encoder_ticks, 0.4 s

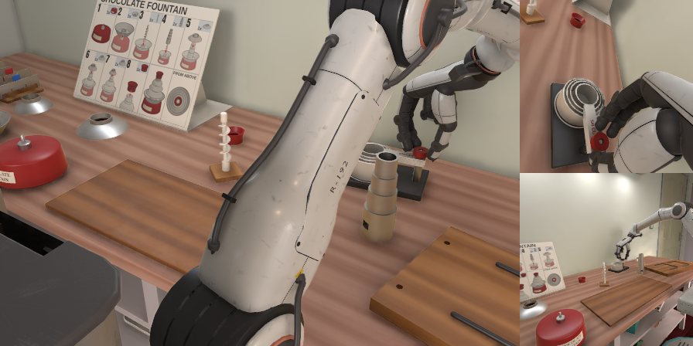R joints 12 34 75 17 78 -112, 722 -2 95, 1 -1 -100, 44 90 -1, 32, tips 21 40 177, 34 93 178, 9 93 178, -14 57 94, -31 55 85. Torso joints 388. Base. Camera -211 -209 553, 73 46 -50, 53 -85 0
2181,2431,2897,2241,2935,769,32,21,40,177,34,93,178,9,93,178,-14,57,94,-31,55,85,388,0,0,2048

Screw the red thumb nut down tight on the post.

2171,2615,2599,2019,3345,395,24,21,45,177,34,89,178,9,88,178,-14,57,94,-29,56,85,388,0,0,2048
